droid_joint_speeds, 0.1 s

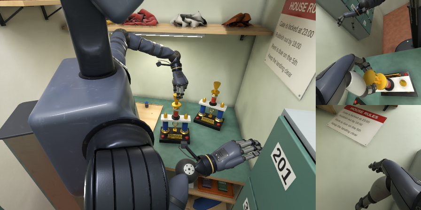R joints -11 13 -38 128 -70 -45 63, 468 -83 1138, 84 -2 -54, 54 -2 84, 96, tips 15 -12 123, 21 106 124, 4 106 125, -13 107 122, -28 104 102. L joints -47 105 26 93 140 -67 -96, 423 404 1123, 0 0 -100, 1 100 0, 39, tips 16 -20 125, 24 -73 125, 6 -74 125, -10 -43 56, -22 -42 51. Torso joints 878. Base. Camera 78 -360 1602, 24 80 -55, 96 -29 -1

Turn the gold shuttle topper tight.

[-0.03, -0.01, -0.02, 0.03, -0.04, -0.01, -0.01, 0.00, 0.000, 0.000, 0.000, 0.000, 0.000, 0.000, 0.000, 0.000, 0.000, 0.000, 0.000, 0.000, 0.000, 0.000, 0.000, 0.94, -0.76, -0.45, 0.57, -0.91, 0.60, 1.81, 0.56, -0.009, 0.016, 0.001, 0.001, -0.022, 0.001, 0.000, -0.011, 0.000, 0.000, 0.000, 0.000, 0.000, 0.000, 0.000, 0.000, 0.000, 0.000, 0.00]
